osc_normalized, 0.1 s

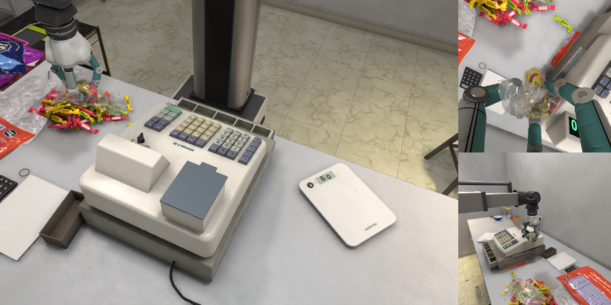R 750 11 248, 0 0 -100, 0 100 0, 32, tips 0 -28 147, 19 11 147, -19 11 147. Camera 1235 557 812, -61 -21 -76, -38 92 5

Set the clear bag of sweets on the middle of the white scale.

[-0.065, 0.136, -0.002, 0.000, 0.000, 0.000, 0.60, 0.000, 0.000, 0.000, 0.000, 0.000, 0.000, 0.000, 0.000, 0.000]
